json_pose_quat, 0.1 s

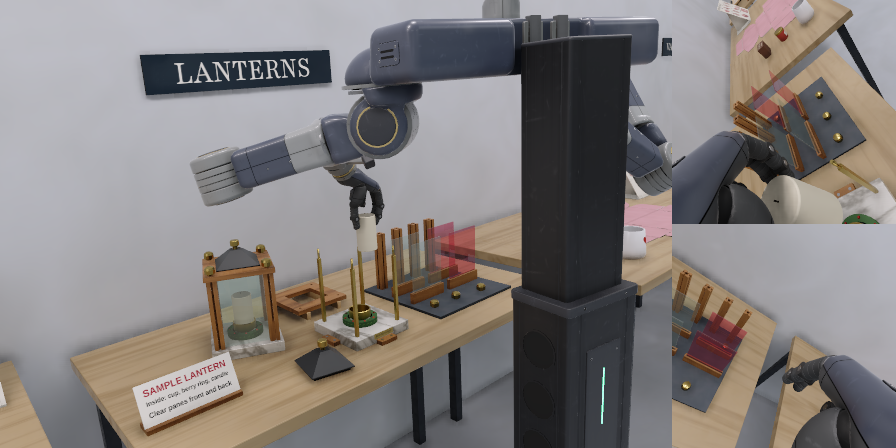R 305 -462 414, 0 0 -100, 100 0 0, 96, tips 15 -12 123, 24 105 124, 6 106 125, -10 40 66, -22 39 59. L 428 45 285, 9 3 -100, -26 97 0, 41, tips 15 -17 124, 24 -74 125, 6 -72 125, -10 -43 56, -22 -41 51. Base. Camera -669 716 591, 86 -46 -23, -49 -87 -8
{"right": {"position": [0.305, -0.462, 0.414], "rotation": [0.002, -0.707, -0.707, 0.000], "gripper": 0.096, "thumb": [0.015, -0.012, 0.123], "index": [0.024, 0.105, 0.124], "middle": [0.006, 0.106, 0.125], "ring": [-0.010, 0.040, 0.066], "little": [-0.022, 0.039, 0.059]}, "left": {"position": [0.428, 0.045, 0.285], "rotation": [0.046, -0.132, 0.990, 0.008], "gripper": 0.041, "thumb": [0.015, -0.017, 0.124], "index": [0.024, -0.074, 0.125], "middle": [0.006, -0.072, 0.125], "ring": [-0.010, -0.043, 0.056], "little": [-0.022, -0.041, 0.051]}, "base": [0.000, 0.000, 0.000]}

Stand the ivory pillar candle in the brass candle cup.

{"right": {"rotation": [0.001, -0.707, -0.707, 0.000], "index": [0.023, 0.106, 0.124], "little": [-0.021, 0.039, 0.059]}, "left": {"position": [0.441, 0.056, 0.248], "rotation": [0.049, -0.147, 0.988, 0.007], "gripper": 0.026, "thumb": [0.016, -0.035, 0.121], "index": [0.023, -0.064, 0.123], "middle": [0.006, -0.064, 0.123], "little": [-0.021, -0.041, 0.051]}}
